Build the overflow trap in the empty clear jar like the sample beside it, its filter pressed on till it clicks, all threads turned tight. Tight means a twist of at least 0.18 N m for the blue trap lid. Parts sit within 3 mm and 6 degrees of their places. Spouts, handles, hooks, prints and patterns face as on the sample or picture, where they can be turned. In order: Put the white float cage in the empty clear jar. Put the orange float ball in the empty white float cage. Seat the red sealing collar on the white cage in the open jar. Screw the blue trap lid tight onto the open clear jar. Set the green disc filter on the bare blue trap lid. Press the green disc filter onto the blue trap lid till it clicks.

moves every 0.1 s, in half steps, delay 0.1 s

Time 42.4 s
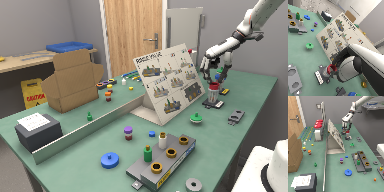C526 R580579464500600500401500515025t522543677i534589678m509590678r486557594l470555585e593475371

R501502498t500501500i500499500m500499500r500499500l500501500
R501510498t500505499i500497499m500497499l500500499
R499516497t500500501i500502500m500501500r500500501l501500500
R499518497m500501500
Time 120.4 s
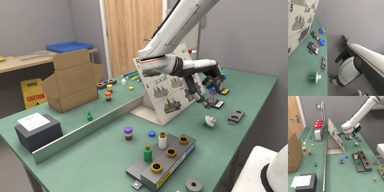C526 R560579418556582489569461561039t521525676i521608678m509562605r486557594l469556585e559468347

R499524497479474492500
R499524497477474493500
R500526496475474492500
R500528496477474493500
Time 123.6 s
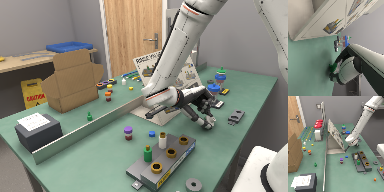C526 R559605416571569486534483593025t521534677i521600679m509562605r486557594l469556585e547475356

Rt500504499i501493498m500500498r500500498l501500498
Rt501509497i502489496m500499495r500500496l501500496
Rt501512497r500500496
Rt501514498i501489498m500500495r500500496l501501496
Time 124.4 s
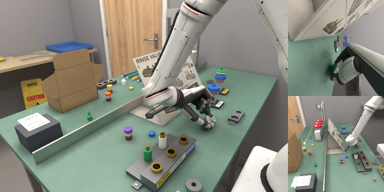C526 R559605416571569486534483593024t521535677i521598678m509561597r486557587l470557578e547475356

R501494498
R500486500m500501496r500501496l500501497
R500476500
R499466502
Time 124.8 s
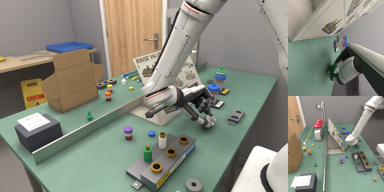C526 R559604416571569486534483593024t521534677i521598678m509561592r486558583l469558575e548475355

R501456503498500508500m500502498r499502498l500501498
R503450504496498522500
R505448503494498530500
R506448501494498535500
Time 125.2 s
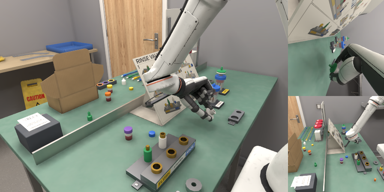C526 R559595417565574486534487593025t521534677i521598678m509564589r486560580l469560572e557469348

R507450504493496537500
R508454506493496537500
R509458509495496538500
R510460512495496538500
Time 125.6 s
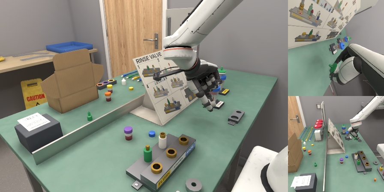C526 R559585418544588483533502594025t521534677i521598678m509564589r486560579l469560572e576462333

R513462515496496536500
R513464518497496537500
R515468519497496537500
R518472522497496537500
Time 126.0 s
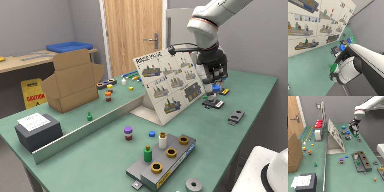C526 R560578421518596480527514595025t521534677i521598678m509564589r486560579l469560572e586461320

R519476525499496538500
R519478525499496538500
R520482528499496538500
R520486528499496538500
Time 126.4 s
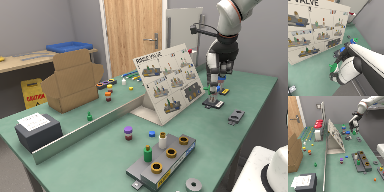C526 R563572426491597479518523596025t521534677i521598678m509564589r486560579l469560572e585462314

R521490530501496538500
R521492530502496537500
R521496530501498538500
R519498529501498538500
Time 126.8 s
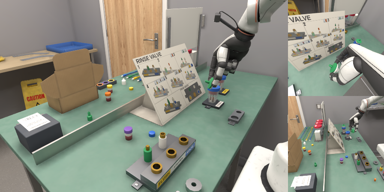C526 R566569433465591478508526596025t521534677i521598678m509564589r486560579l469560572e583461321

R519500529501496538500
R519500529501496538500
R521500530503498539500
R521500530504498538500
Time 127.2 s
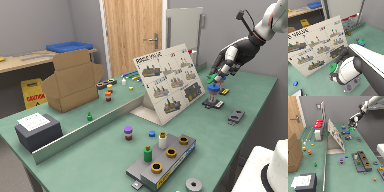C526 R569568440442578477497527596025t521534676i521598678m509564589r486560579l469560572e587462335

R521500530504498538500
R521502530504500538500
R520502532504500538500
R518502531504500538500
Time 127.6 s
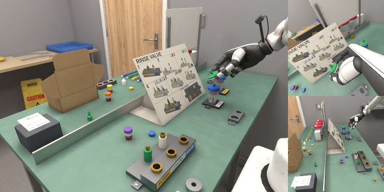C526 R573567447423559478489521597025t521534676i521598678m509564589r486560579l469560572e596466352

R518506531503500539500
R518506531503500539500
R519508534504500538500
R520512537504502538500
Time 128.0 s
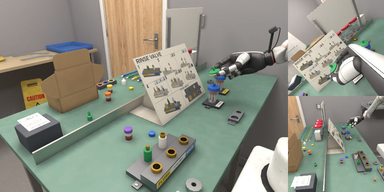C526 R577567455409535478483514597025t521534677i521598678m509564589r486560579l469560572e607476367

R516522535505502536500
R513532529504502533500
R508534520502502523500
R503532508501502512500
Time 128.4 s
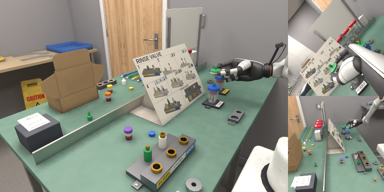C526 R581570463403511480480506598025t521534676i521598678m509564589r486560579l469560572e616491382

R498524499
R497518496
R499512497
hold
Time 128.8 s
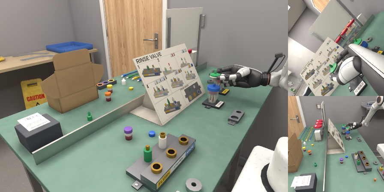C526 R582576464402506480481504598025t521534676i521598678m509564589r486560579l469560572e618497386

hold
hold
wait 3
Rt500511498i502487497r500501500
R496498498
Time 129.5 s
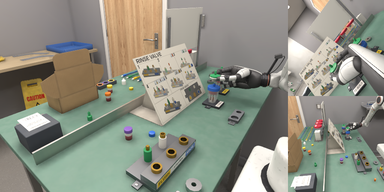C526 R582577464402506481481504598025t521534677i521598678m509564589r486560579l469560572e618497386

hold
hold
hold
R501508498
R501516498
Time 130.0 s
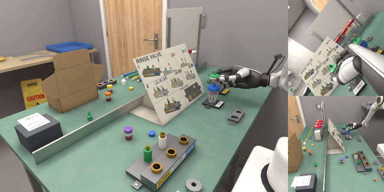C526 R581577464402506481481504598026t521534677i522597678m509564589r486561579l469560572e618497386

R500512500
hold
hold
R499498497
hold
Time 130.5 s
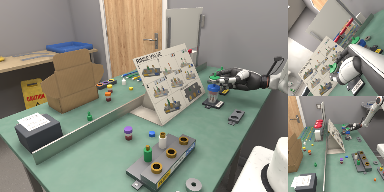C526 R582579464402506481481504598026t521534677i522597678m509564589r486561579l469560572e619499387

hold
R501500498
R501502498
R501504498
R501506498
R499508497
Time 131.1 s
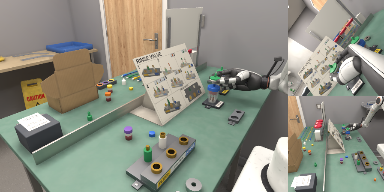C526 R582580464402506480481504598026t521534677i522597678m509564589r486561579l469560572e619499387

R498510499
R498510499
R499508497
R499504497
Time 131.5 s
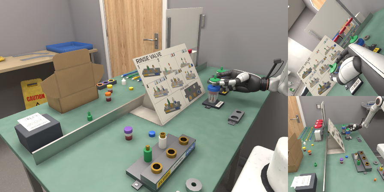C526 R582582464402506480481504598026t521534677i522597678m509564589r486561579l469560572e620501388

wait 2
Rt501509498i501491498
Rt500503500i500497500
Rt500499500i500501500
Rt500499500i500501500
Rt500498500i500502500
Rt500498500i500502500
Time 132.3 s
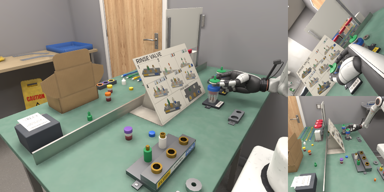C526 R582583464402506481481504598028t521532677i521599678m509564589r486561579l469560572e620501388

Rt500495500i500506500m500499503r500499502l500499502
Rt500494500i500507500m500499508r500496505
Rm500497511r500497508l501497507
Rm500498510r500499506l502496506
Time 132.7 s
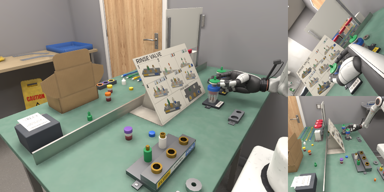C526 R582583464402506481481504598035t521528677i521605678m509563592r486559582l468559574e620501388

Rm500500508r500500504l501498507
Rr500500503l500500504
R499496497m500501503r500500503l500501504
R499482497r500500503
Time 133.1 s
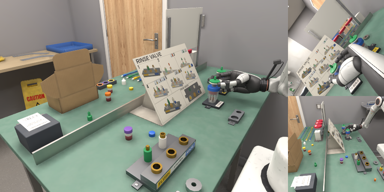C526 R582583464402506481481504598038t521525677i521607678m509562604r486557589l469556581e620501388

R498462499r500500503l501500502
R498442499r500500503l501499501
R498430499l501499501
R501440498
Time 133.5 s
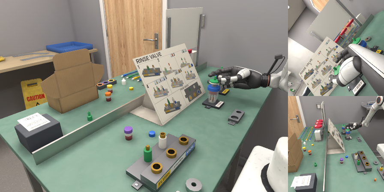C526 R582575464402506481481504598038t521525677i521607678m509562605r486557592l470556584e618496385

R501460498
R500480500
R498492499
hold
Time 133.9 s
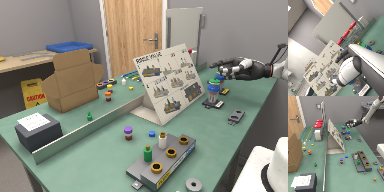C526 R582566464402507481481504598038t521525677i521607678m509562605r486557593l470555585e616491382

hold
hold
Rt500496501i501506501m499500506
Rt500484502i501517502m498505530
Rt500470501i505527501m497536561
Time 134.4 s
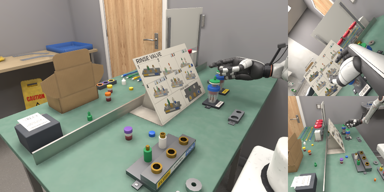C526 R582566464402506481481504598042t521523677i522611679m509562609r486557593l470555585e616491382

Rt501466498i508529499m499571564
Rt501475496i507521497m501573540
Ri507513497m503553511
Rm502525500
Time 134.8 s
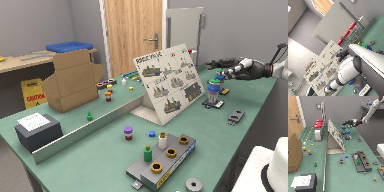C526 R582566464402506481481504598129t522487676i530642679m507633679r486557593l470555585e616491382

Ri503507498
hold
R499496497503500495500t500511502i501497500m500492500
R499494497506500487500t500517502i500489501m500488500
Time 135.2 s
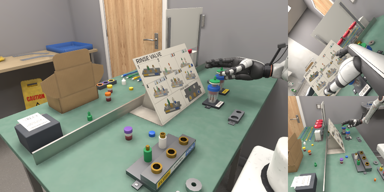C526 R582566464402507481481504598136t522485675i533648677m509649678r486557593l470555585e616491382

R499490497512498479500t500516501i500488500m500488500
R496490498518498473500t499511500i500490500m500488500
R495490497520496468500t499510500i500490500m500488500
R496492496519496467500t500512500i500489500m500488500
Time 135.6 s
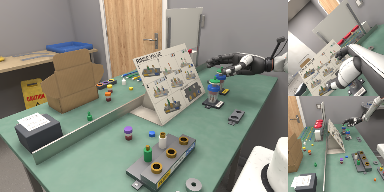C526 R582565464405525481480497598108t521504677i533633678m509633678r486557593l470555585e614486378

R496494496519496467500t500511500i500490500m500488500
R495496497519494467500t500509500i500490500m500488500
R495496497519492467500t500509500i500489500m500488500
R495494497518492469500t500509500i500489500m500488500
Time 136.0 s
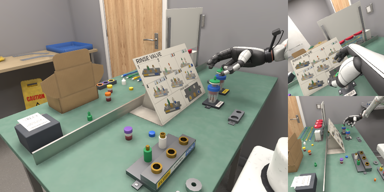C526 R582566464415551483474489596080t521517677i533619678m509617678r486557594l470555585e609480372

R493494496518492469500t500509500i500489500m500488500
R493496496519492467500t500509500i500488500m500488500
R493496496517490466500t500509500i500487500m500488500
R494496495516490468500t500510500i500487500m500488500
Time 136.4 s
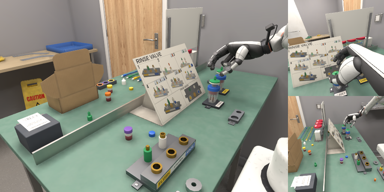C526 R582566464432572486465484592054t521528677i533604678m509602678r486557594l470555585e604474366

R493498496516490468500t500510500i500487500m500488500
R491498496514488467500t500511500i500486500m500488500
R491498496512488466500t500512500i500493500m500495500
R491498496512488466500t500511500i500494500m500495500
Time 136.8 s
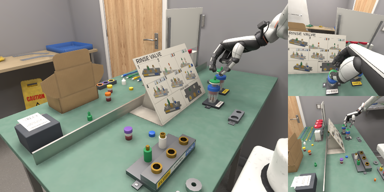C526 R581567463453588490453484587026t521540677i533587679m509587678r486557594l470555585e598470360

R491498496512488466500t501513496i499492497m500492497r500500499l500500499
R491498496512488466500t500502500i500498500m500497500r500500501l500501500
R491500496511486465500t499500500l501500500
R491502496511486465500t499497501i501503501r500500501l500500501
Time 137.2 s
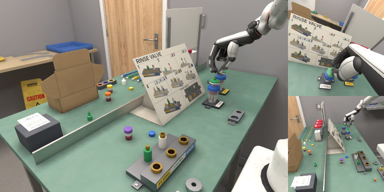C526 R581568463478597495442491581010t522551676i533582678m509581677r486557594l470556584e592466353

R493502496508488470500
R495500497505490476500m500501500
R496500498503494486500
hold
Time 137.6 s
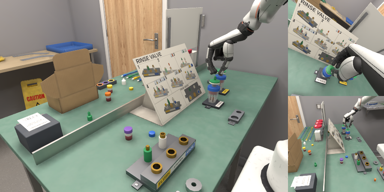C526 R581568463499600500434500575013t521549676i534584678m509583678r486557594l469555585e589465349

hold
hold
Rt500500501
hold
R499498497
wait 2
R497516501
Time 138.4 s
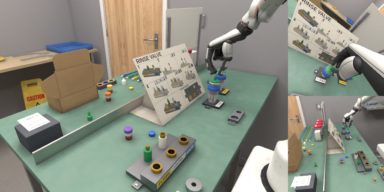C526 R581568463500600500434500575013t521549677i534584678m509584678r486557594l469555585e588465348

R495534502
R496538500
R498528499
R499524497
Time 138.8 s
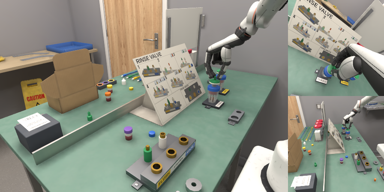C526 R580574463500600499434500575013t521549677i534584678m509584678r486557594l469555585e589465351

R499524497
R499532497
R502540496t500501499
R500540496
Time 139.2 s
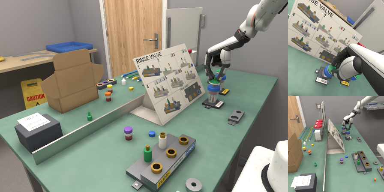C526 R580576464500600500434500575013t521549677i534583678m509582677r486557594l469555585e589466352

Rm501502502
Rt501502500m501503502
Rt501506499i500499500m500500501r500500499l501500499
R500538496t501513497i499496499m500497499r500500496l501500496
R500528496t502519494i498493498m499493498
R500516496m499494498r500500496l501501496
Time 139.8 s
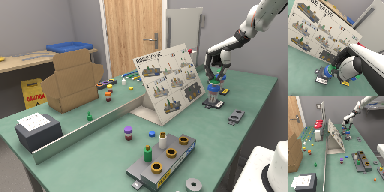C526 R580576464500600500434499575013t521548677i534583677m509582677r486557593l470556584e589466352

R500504496t502515496i499493498r500500496l501501496
R502494496t501509498i499494499m500501501r500500496
R501492498t501505499i500496499m501503501r500501496l500501497
R498494499501500498500t500501500i500501501m501504502r500501496l500501497
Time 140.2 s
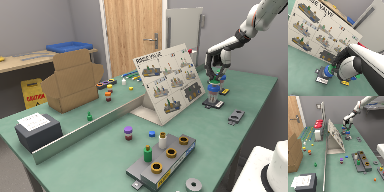C526 R580576463500600500434500575002t522555675i533579677m508576675r486557587l470557579e589466351

Rt500499500i500502500r499501496l500501497
Ri500501500m500501501r499501498l500501498
Rt500494501i501505501m500505501r500499510l501498509
Rt500487501i501510501m500510501r500499511
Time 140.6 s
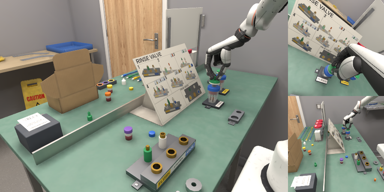C526 R580575463500600500434500575006t522554676i533580677m509580677r486558583l470558575e589465351

Rt500482501i501515501m500515501
Rt500482500i500517500m500517500l500500502
Rt500485500i500516500m500516500
Rt500491500m500510500
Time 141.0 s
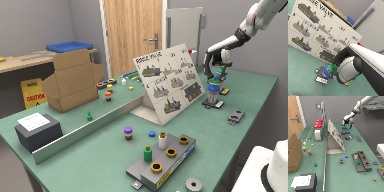C526 R580575463500600500434500575038t521536677i534595678m509595678r486557594l470556585e588465351

hold
Rt500499500i500501500
hold
hold
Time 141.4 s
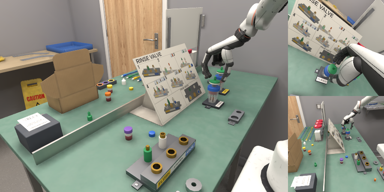C526 R580575463500600500434500575056t521528677i534605678m509605678r486557594l470556585e588465351

R498500499
R500508500
R500518500
R500522500
R500518500
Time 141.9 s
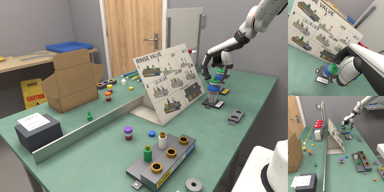C526 R580578464500600500434500575056t521528677i534605678m509605678r486557594l470556585e589466352

R500510500
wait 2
R499498497
Rt500503500i500497500m500497500
Rt500509500i500491500m500491500
